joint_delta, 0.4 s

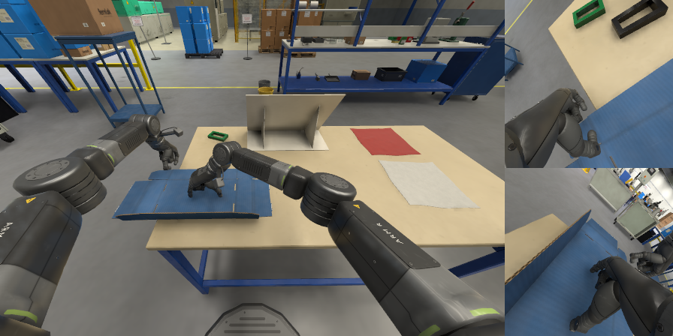R joints 77 -7 -80 51 93 -58 -42, 510 183 14, 1 2 -100, -2 100 2, 70, tips 16 -13 122, 15 100 125, 6 44 74, -10 40 66, -21 39 59. L joints 87 29 -87 33 86 -70 5, 647 348 24, -40 0 -92, -92 -1 40, 26, tips 16 -19 107, 17 -75 108, 6 -44 74, -10 -40 67, -21 -39 60. Torso joints 242. Base. Head 0 39. Camera 119 0 534, 72 0 -69, 0 -100 0

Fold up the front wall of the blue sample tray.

R487496491487494506494485t501506501i501491502m500500500r500500500l500500500 L468498507495493529497500t499500500i500500499m500500500r500500499l500500499 T499 B500500500
